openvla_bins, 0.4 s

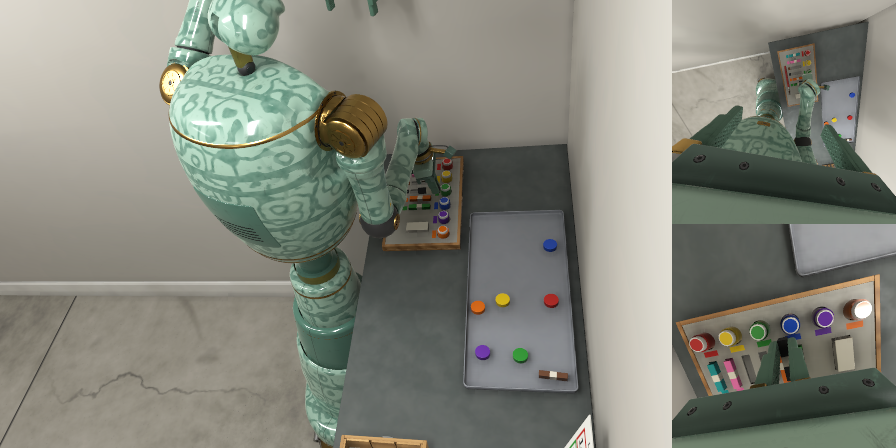R 281 -105 1825, 39 64 66, -14 75 -64, 13. L 36 -506 1499, 23 66 72, 82 27 -51, 110. Base. Camera 1390, -23 -66 -72

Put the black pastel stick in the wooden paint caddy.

115 107 158 128 129 129 17 128 128 128 128 128 128 255 128 128 128
